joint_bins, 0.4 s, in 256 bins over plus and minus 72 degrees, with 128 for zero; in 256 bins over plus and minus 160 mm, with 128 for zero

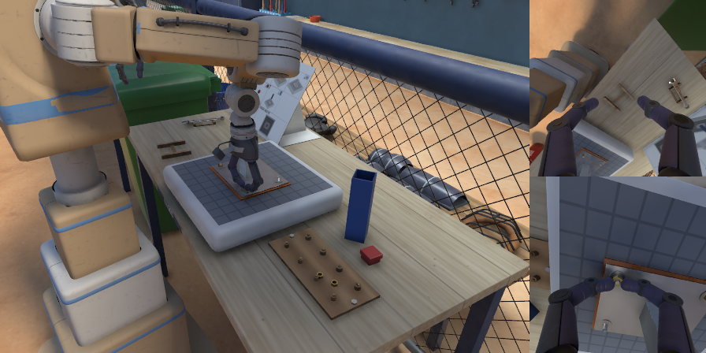R joints 85 36 -110 109 -69 -12 70, 329 -252 80, 0 0 -100, -4 100 0, 7, tips 0 -12 130, 0 12 131. L joints 114 53 -104 134 -84 14 23, 293 311 252, 0 -1 -100, 84 55 0, 57, tips 0 37 146, 0 -36 146. Torso joints 563. Base. Camera -156 -947 599, 54 68 -50, 78 -62 -1

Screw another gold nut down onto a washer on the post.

127 128 129 128 127 128 129 24 128 122 131 128 138 132 128 128 128 128 128 128 128 115 128 128 128 128 128 128 128 128 128 128
